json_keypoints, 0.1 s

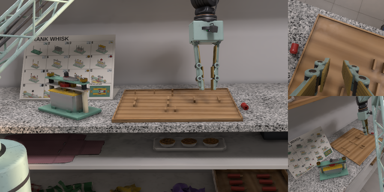R -17 -878 99, -24 18 -96, 48 88 4, 33. Base. Camera -1131 209 492, 79 -55 -27, -58 -81 -3
{"arm": {"points": [11.0, -899.2, 213.5, -30.2, -901.3, 97.8, -4.7, -855.1, 99.9]}, "base": [0.0, 0.0, 0.000]}

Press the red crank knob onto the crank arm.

{"arm": {"points": [-17.8, -943.3, 196.5, -63.6, -943.2, 82.5, -35.2, -898.7, 83.3]}, "base": [0.1, 0.0, 0.000]}
